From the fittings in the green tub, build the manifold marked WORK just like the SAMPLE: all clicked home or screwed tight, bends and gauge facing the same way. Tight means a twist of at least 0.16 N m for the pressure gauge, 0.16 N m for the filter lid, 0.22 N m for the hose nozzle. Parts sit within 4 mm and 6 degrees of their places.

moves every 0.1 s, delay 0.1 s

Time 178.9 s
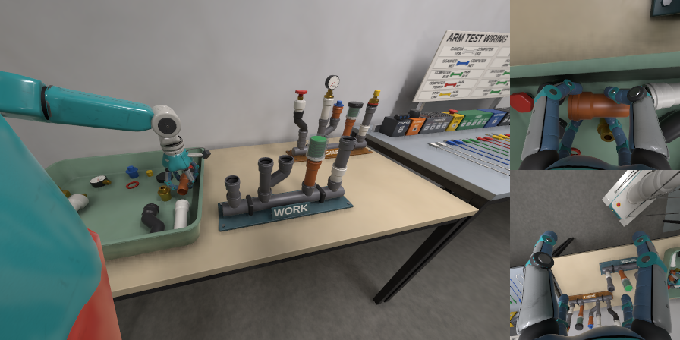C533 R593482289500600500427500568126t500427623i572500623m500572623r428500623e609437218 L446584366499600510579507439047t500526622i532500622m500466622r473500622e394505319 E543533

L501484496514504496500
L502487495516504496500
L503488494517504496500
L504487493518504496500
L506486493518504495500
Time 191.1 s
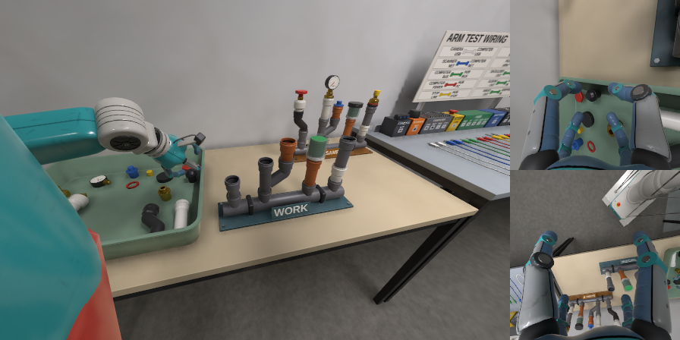C533 R593482289500600500427500568126t500427623i572500623m500572623r428500623e609437218 L455562361515575565583526451054t500534623i534500623m500466623r466500623e385519290 E543533

L488510528481500504500
L490511526481499504500
L492510525482499504500
L494510524482498504500
L496509521482497504500
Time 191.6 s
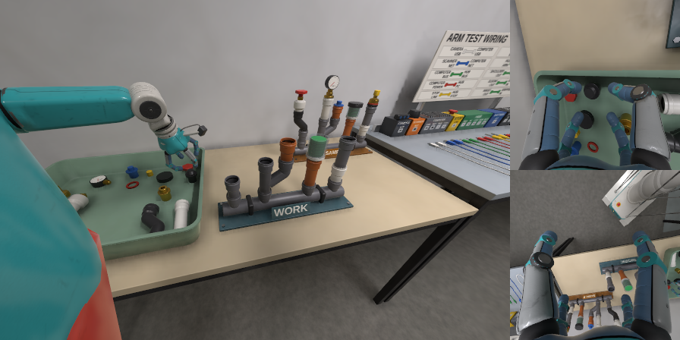C533 R593482289500600500427500568126t500427623i572500623m500572623r428500623e609437218 L449569377509594532582512444054t500534623i534500623m500466623r466500623e392510313 E543533

L497509518482497504500
L498508514483497504500
L499506509485496504500
L500503504490497503500
L500500501
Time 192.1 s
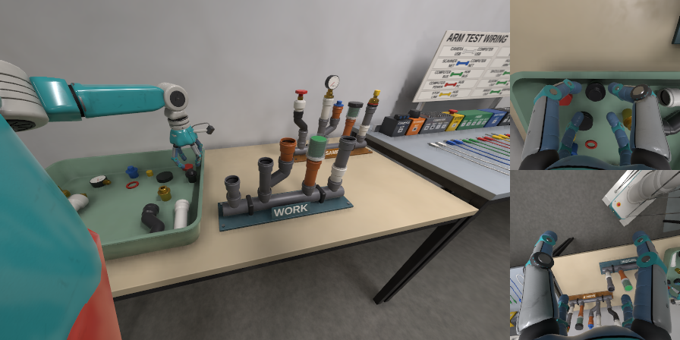C533 R593482289500600500427500568126t500427623i572500623m500572623r428500623e609437218 L448574383502600504585501447054t500534623i534500623m500466623r466500623e404511324 E543533

L499499500
hold
L500499500500500500500
hold
hold
